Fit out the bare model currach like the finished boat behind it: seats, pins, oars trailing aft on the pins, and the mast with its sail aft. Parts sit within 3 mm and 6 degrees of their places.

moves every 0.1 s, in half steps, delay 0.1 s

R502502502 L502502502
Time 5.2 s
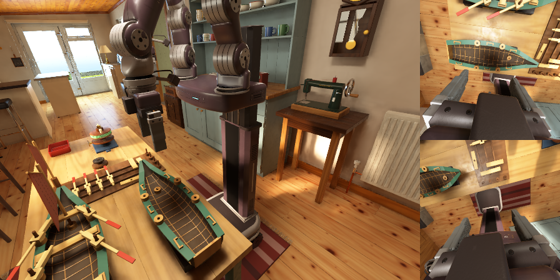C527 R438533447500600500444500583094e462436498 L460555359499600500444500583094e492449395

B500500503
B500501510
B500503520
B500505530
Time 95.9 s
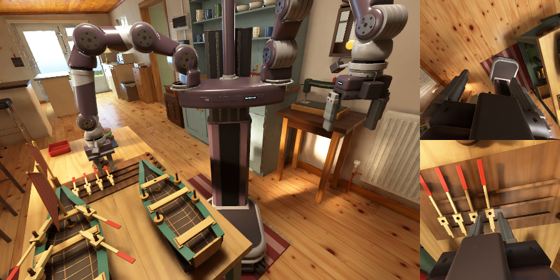C527 R384617413500600500578500562034e404496423 L588555363500600499400500504094e577449410

R502534500
R500532500
R502524502
R502514502
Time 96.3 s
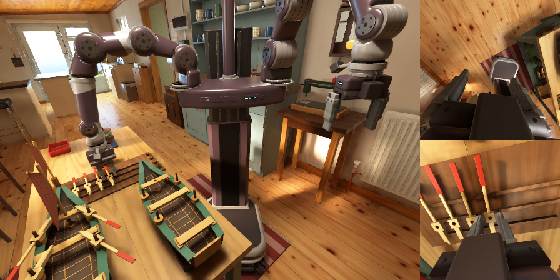C527 R384624412500600500578500562034e403502422 L588555363500600499400500504094e577449410

R502506502
hold
R502500502500500500482
hold
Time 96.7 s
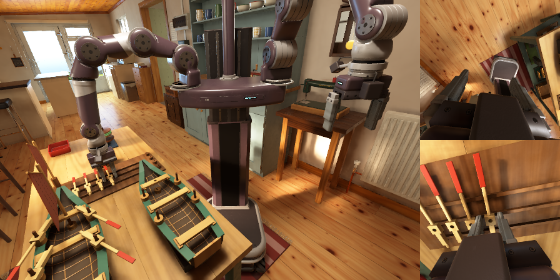C527 R384625413500600500578500562034e403502422 L588555363500600499400500504094e577449410

hold
hold
hold
R502502500500500500492
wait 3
R500492502
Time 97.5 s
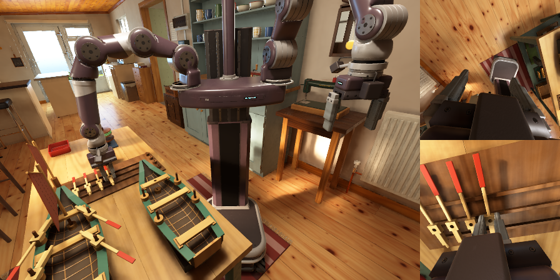C527 R384625412500600500578500562021e403502422 L588555363500600499400500504094e577449410

R502480500500498500500
R511460493500490502500
R523442482500480502500
R540430465500462500500
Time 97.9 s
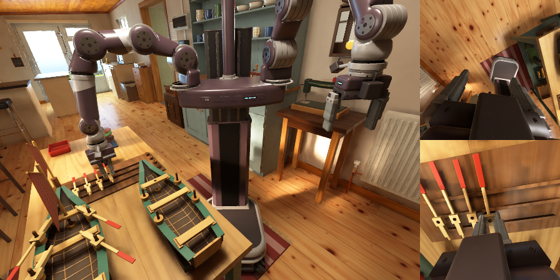C527 R386617410499600500573501568021e406494421 L588555363500600499400500504094e577449410

R558424448500444498500
R573422431500428500500
R582424421500416500500
R586430418500410500500
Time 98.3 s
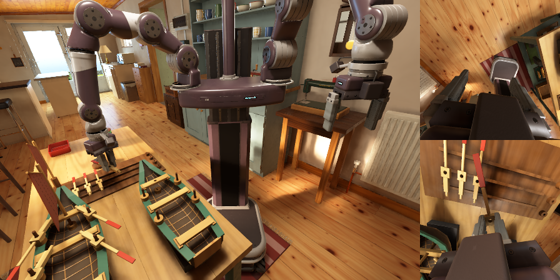C527 R400600396498600500531501595021e420478412 L588555363500600499400500504094e577449410

R588438416500408498500
R588458416500408498500
R586476416500408500500
R586492416500410500500
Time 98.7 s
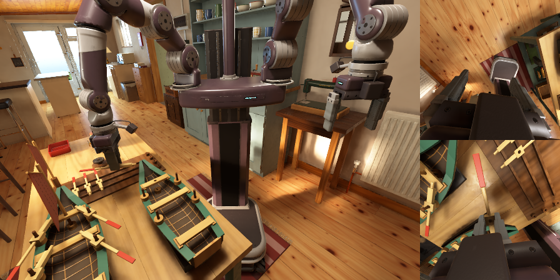C527 R419590378497600500465500594021e437470402 L588555363500600499400500504094e577449410

R586498414500412500500
R586502414500412500500
R586502414502412500500
R586502414502414500500
